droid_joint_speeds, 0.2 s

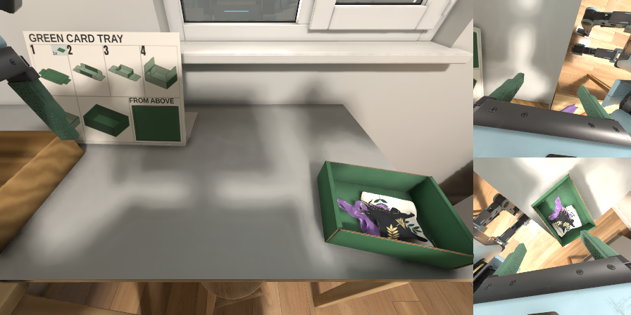R joints 154 59 -73 116 125 -115 14, 382 -278 1036, 1 5 -100, 82 -58 -2, 108. L joints 150 52 -70 121 127 -110 -10, 366 218 1014, -2 -6 -100, -100 -1 3, 106. Torso joints 251. Base. Head 0 46. Camera 241 0 1152, 70 0 -72, 0 -100 0

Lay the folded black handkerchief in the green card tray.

done
